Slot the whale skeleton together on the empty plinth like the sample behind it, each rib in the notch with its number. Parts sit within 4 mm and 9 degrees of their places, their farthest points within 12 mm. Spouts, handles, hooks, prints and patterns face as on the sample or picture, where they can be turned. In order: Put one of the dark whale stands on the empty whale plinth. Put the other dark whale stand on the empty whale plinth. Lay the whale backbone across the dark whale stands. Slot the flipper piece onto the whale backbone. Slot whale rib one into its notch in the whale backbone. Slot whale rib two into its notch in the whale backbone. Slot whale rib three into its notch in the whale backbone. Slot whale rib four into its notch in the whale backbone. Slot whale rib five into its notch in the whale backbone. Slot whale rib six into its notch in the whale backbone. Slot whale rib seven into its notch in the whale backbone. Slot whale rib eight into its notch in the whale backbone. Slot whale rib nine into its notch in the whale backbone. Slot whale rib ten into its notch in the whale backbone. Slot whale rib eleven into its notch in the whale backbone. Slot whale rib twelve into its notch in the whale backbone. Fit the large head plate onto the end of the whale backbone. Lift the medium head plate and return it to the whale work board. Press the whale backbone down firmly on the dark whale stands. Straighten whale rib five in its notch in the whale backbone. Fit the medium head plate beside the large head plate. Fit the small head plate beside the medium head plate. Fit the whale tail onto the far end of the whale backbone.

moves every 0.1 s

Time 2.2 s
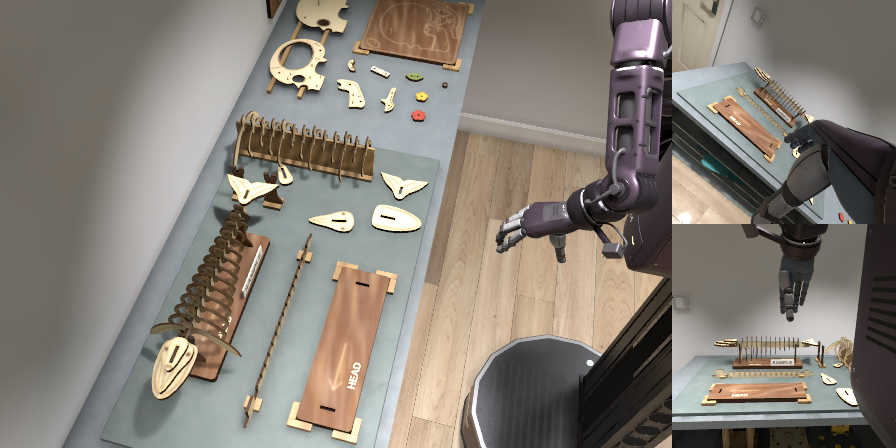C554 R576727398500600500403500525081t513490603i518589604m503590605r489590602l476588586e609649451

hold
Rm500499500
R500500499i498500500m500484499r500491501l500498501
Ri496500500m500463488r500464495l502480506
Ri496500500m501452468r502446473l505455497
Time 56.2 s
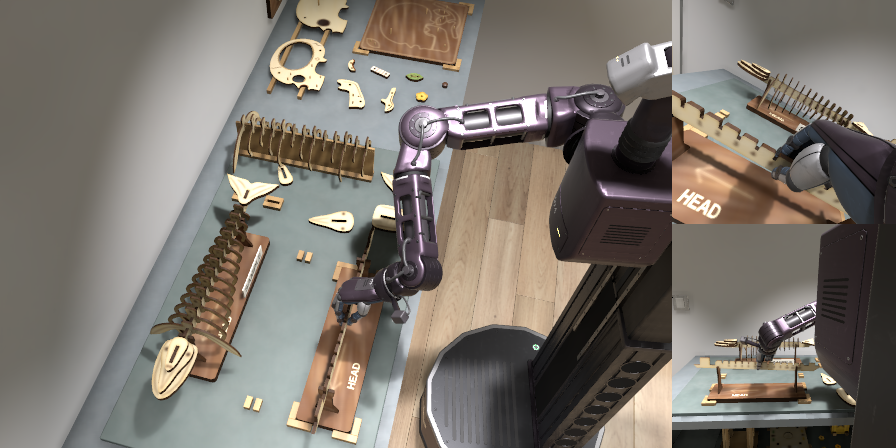C554 R501788399481596480407488534000t513534604i520546605m505547605r491536547l482535543e536724463

hold
R501501500501500500500
R501502499502500501500
R501503499502500501500
R500503499502500501500
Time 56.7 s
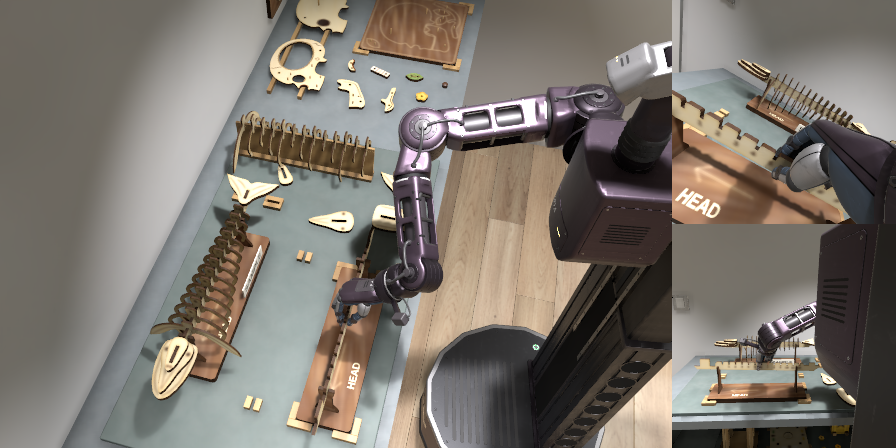C554 R501789399480596481407487533000t513534604i520546605m505547605r491536547l482535543e536724462

R500503499503500501500
R501504499503500501500e500500494
R501504499502500502500e500498493
R501505500502500503500e500498493
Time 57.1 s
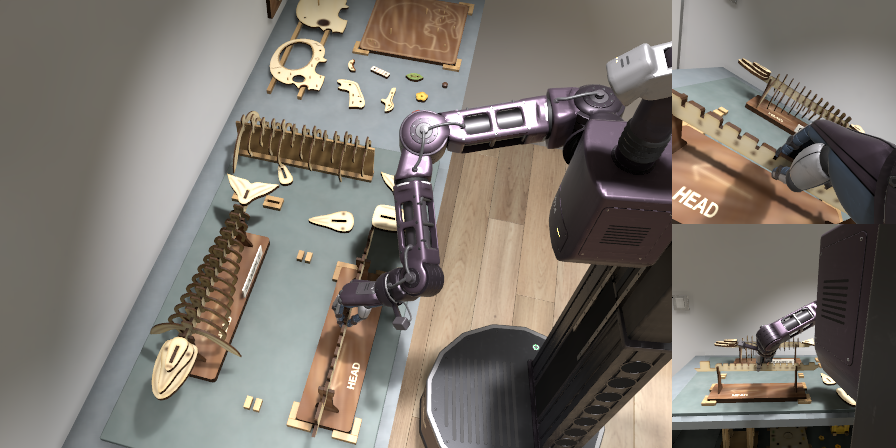C554 R501790398478596485407484533000t513534604i520546605m505547605r491536547l482535543e536724459

R500507500e500500494
R500508500
hold
hold
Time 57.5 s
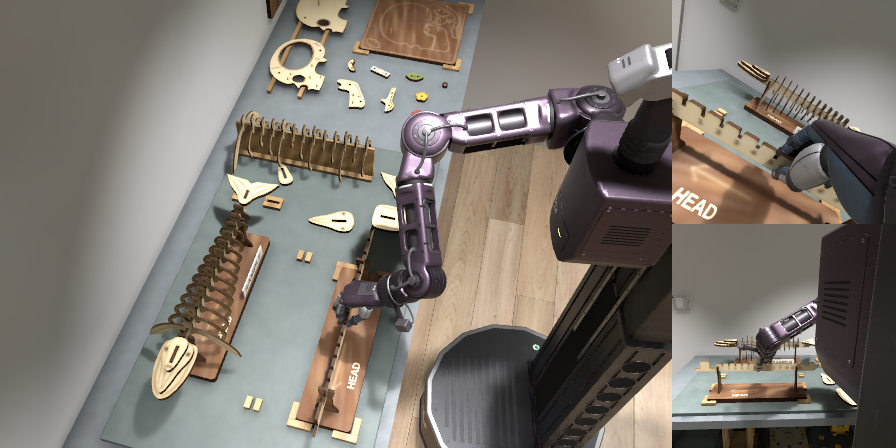C554 R501790398476596486407482533000t513535604i520546605m505547605r491536547l482535543e536723458

R500504500t504527485i497485493m499486492
R500502500t501510496i499495498m500495498
R500501499t500499500i499501500m500501500
Rt499497500i496504500m500503500
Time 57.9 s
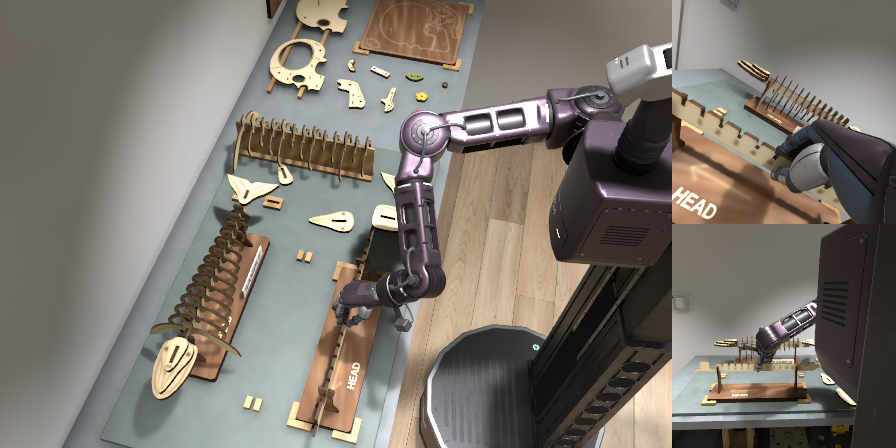C554 R501790398476596486407482533003t513533604i522548606m506548606r491536547l482535543e536723458

Rt500496500i498505500m500505500
Rt500490500i500509500m499509500r500498502l501498502
Rt500490500i499507500m499506500r500499503l500499502
Rt500494500i499504500m500503500r500498507l500498505
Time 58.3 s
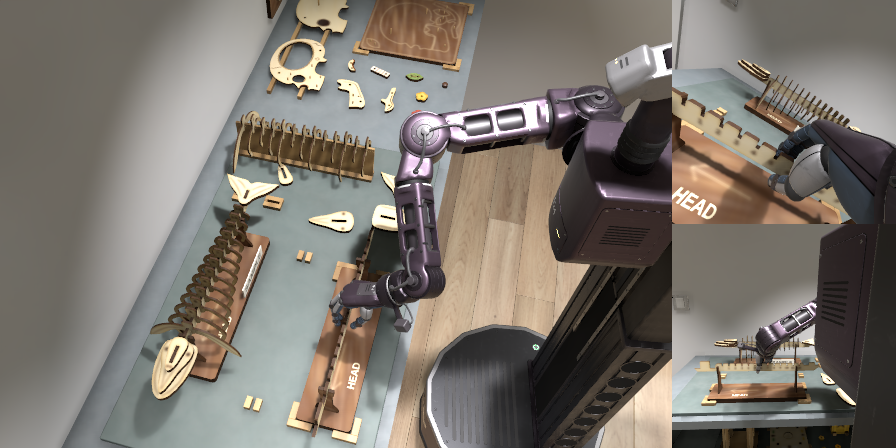C554 R501790398477596486407482533020t513523604i520556606m505556605r491535549l482534545e536723458

R501500500l500499503
R501496500r501498507l500500501e499492499
R500489500r500500506l501500501e499487499
R500478499r500500503e499478500
